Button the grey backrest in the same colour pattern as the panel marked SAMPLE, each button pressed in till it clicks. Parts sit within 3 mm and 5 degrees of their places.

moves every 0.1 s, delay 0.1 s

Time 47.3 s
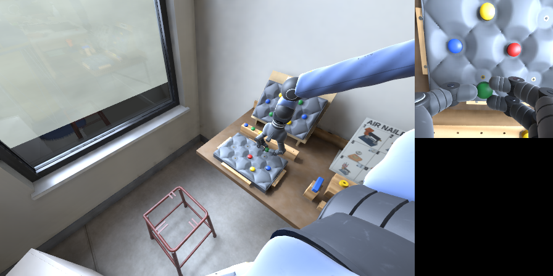C544 R576669401497600503428495569014t500479658i515516660m485515660e651518348 E475544

R499510499m500494497
R499506498
R499505498t500504499
R500506499
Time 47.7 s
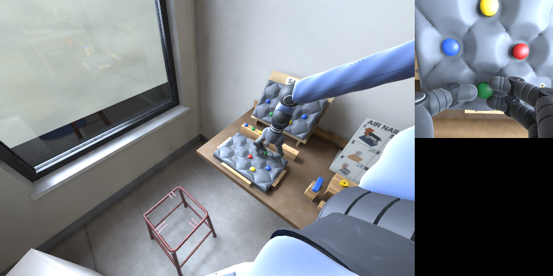C544 R576675400497600503428496569014t500479658i515516660m485515660e648520351 E475544

R500505499
R499502499
hold
Rt500505498
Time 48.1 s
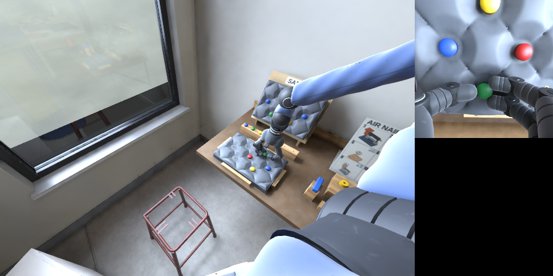C544 R576677400497600503428496569014t500479659i515516660m485515660e648520351 E475544

Ri500496498m500495498
Rt500504498i500497498m500496498
Rt500501499i500499499m500499499
Rt500499500i500501500m500501500
